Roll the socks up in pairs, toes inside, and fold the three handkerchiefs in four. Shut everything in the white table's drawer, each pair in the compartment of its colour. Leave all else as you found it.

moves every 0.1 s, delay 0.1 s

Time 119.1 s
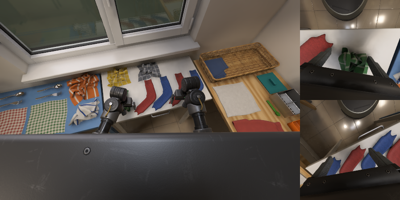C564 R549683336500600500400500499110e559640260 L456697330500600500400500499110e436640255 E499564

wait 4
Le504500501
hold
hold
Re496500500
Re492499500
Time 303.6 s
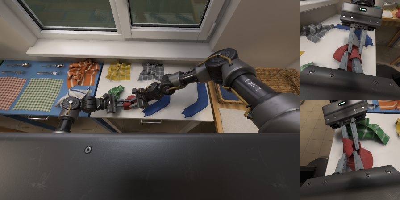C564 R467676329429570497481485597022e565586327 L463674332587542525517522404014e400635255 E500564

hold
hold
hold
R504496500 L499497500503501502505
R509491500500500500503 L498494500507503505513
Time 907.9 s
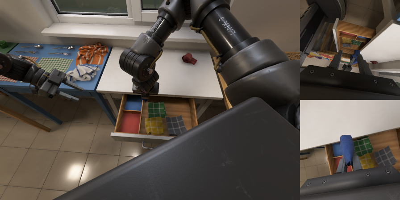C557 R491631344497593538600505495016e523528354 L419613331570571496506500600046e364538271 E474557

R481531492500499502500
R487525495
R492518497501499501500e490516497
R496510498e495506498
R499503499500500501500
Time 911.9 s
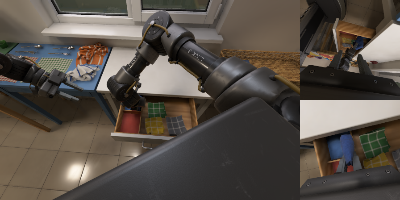C557 R480659346507592537600495492016e508554349 L419613331570571496506500600046e365538271 E474557

R496504501
R496504501500499501500
R496504501500499501500
R496504501
R496504502500500501500
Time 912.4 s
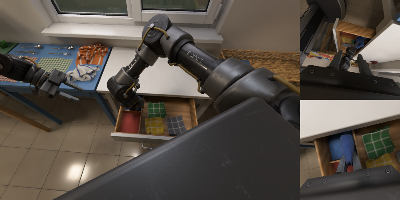C557 R478662346506593537600497493016e507556349 L419613331570571496506500600046e365538271 E474557

R496503502500499502500
R496503502
R496503502
R495503502500500501500
R496503503500500502500
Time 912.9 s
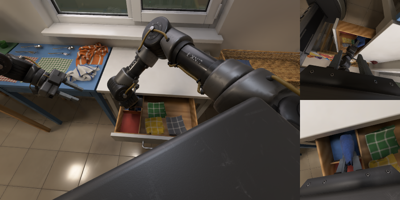C557 R475664348504593537600499493016e507558349 L419613331570571496506500600046e364538271 E474557

R497502504500499502500
R497502504e505506502
R497502504500499501500e505506502
R497503504e504507501
R497502505500500501500e505505502
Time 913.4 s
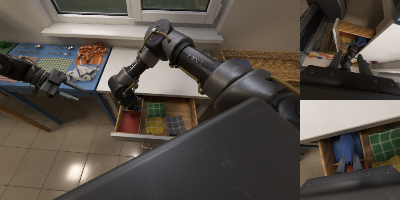C557 R473665349501593537600501494016e509560350 L419613331570571496506500600046e364538271 E474557

R497502504500500502500
R497502504
R496502504501499501500
R496503504
R497503504500499501500
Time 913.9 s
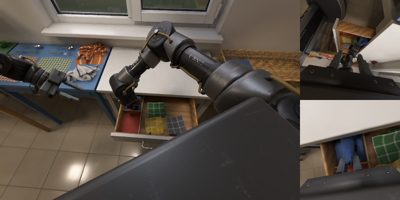C557 R472666352499593538600503494016e511561350 L419613331570571496506500600046e364538271 E474557

R497503503
R497503503500499502500
R496503502
R496503503
R496503503500500501500
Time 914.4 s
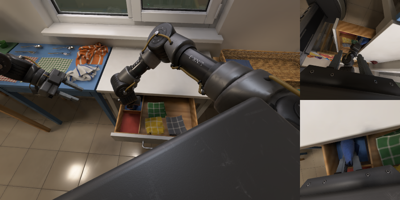C557 R470668354497593538600505496016e511563350 L419613331570571496506500600046e364538271 E474557

R496504502500499502500
R496504502
R497504502e503507500
R496504502500500501500e505508501
R496504502500500502500e504509500
